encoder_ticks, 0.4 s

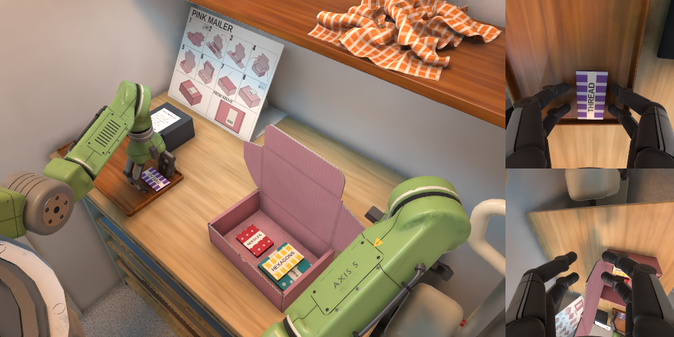R joints 12 -4 54 73 153 128 -49, 584 -226 991, 38 23 -90, -92 8 -37, 36, tips 18 -26 147, 18 26 146, -18 26 147, -18 -26 147. L joints 22 -3 45 57 138 122 -66, 487 361 819, -1 0 -100, 100 -3 -1, 60, tips 18 38 147, 18 -38 146, -18 -38 147, -18 38 146. Torso joints 744. Base. Camera 146 -325 1580, 51 48 -71, 68 -73 0
2187,1999,2666,2876,3786,3504,1490,36,18,-26,147,18,26,146,-18,26,147,-18,-26,147,2297,2015,2559,2691,3615,3440,1301,60,18,38,147,18,-38,146,-18,-38,147,-18,38,146,744,0,0,2048

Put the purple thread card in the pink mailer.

2186,2000,2666,2875,3785,3504,1491,36,18,-26,147,18,26,147,-18,26,147,-18,-26,147,2297,2015,2558,2692,3616,3438,1303,51,18,33,147,18,-33,146,-18,-33,147,-18,33,146,744,0,0,2048
